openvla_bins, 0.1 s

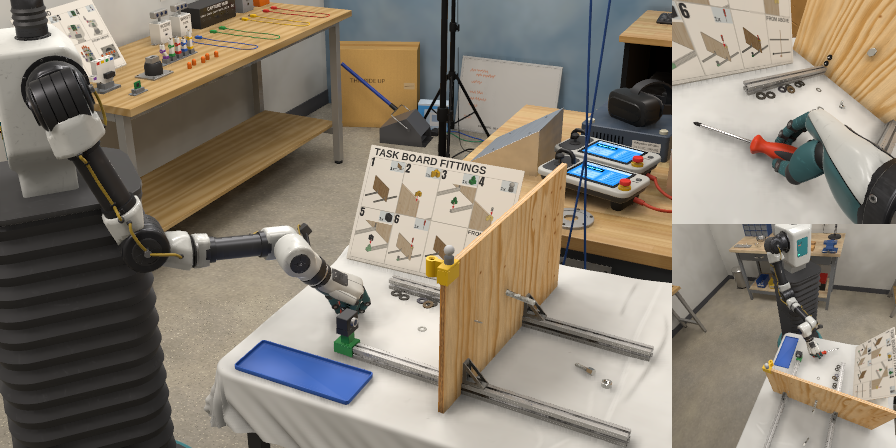R 23 189 2088, 2 70 71, 100 -3 0, 20, tips 15 30 124, 25 63 126, 8 66 125, -10 40 59, -21 40 53. Base. Camera 1853, -3 -90 -44

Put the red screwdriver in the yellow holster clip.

128 121 125 128 128 128 12 128 128 128 128 128 128 128 128 128 128 128 128 128 128 128 128 128 128
